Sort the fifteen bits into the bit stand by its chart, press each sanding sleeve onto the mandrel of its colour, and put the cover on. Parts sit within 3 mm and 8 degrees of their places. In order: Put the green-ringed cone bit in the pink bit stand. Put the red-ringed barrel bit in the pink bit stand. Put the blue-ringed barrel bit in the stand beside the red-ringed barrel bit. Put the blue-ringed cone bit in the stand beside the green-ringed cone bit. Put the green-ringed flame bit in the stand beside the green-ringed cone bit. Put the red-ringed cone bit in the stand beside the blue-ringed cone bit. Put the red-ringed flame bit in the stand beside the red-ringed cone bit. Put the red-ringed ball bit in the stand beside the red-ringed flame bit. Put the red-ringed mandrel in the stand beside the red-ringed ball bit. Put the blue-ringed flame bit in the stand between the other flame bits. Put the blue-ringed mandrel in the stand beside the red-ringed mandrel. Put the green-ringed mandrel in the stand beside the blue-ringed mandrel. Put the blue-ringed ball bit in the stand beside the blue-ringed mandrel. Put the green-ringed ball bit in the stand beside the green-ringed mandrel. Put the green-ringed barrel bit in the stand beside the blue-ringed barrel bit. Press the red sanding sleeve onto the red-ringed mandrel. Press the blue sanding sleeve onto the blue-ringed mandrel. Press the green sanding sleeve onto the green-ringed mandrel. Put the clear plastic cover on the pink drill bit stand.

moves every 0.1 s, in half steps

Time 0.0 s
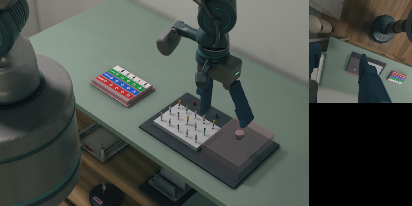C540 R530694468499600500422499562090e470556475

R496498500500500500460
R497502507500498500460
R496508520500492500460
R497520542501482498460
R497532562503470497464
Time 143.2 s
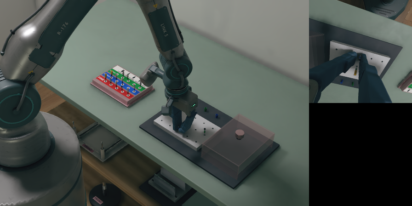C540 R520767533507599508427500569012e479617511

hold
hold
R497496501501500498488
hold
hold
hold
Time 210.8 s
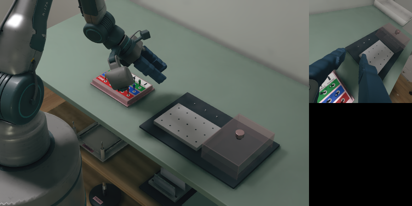C540 R511748565570570489487498401040e446615542

R572496412506516536500
R573496414507516534500
R573496414508516532500
R573498414508516532500
R572496416510516533500
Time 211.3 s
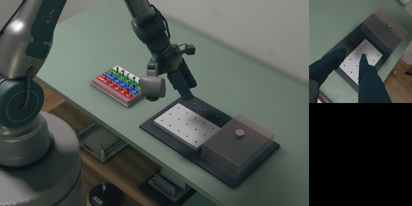C540 R530748543544589486473498404040e461609522

R572496416511518533500
R572496416511518533500
R570496417512516532500
R569496419515514531500
R568496421515516531500
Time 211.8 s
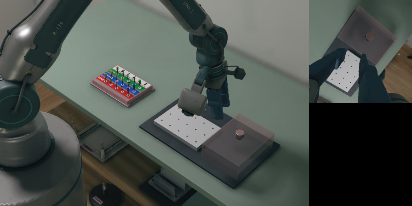C540 R549747521515599493459500409040e476613505

R561498431514514528500
R550502441512512523500
R533506460508508512500
R517508477504504506500
R504504491
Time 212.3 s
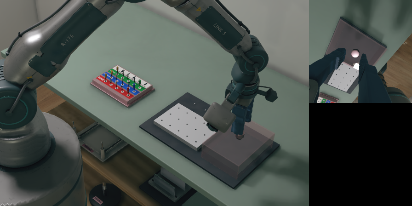C540 R559749510499600500452500412040e489621496

hold
R498498499
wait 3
R496498500
R493496501
R495496502
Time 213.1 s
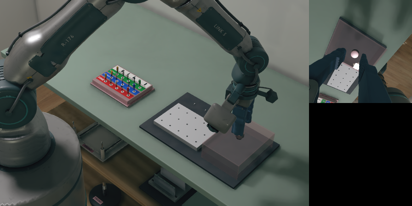C540 R559749510500600500452500412040e489621496

hold
hold
hold
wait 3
R500504500
R502512501
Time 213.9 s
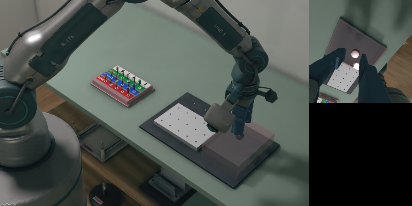C540 R559750510500600500452500412040e489621496

R502524501
R499528502
R498528504
R498522504
R498512504
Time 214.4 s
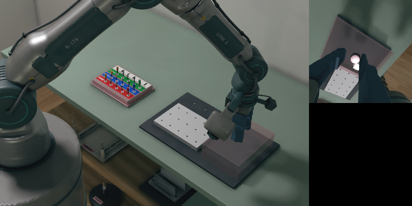C540 R560757511499600500452500412040e493626497

R499504502
hold
hold
R497498501501500498460
hold
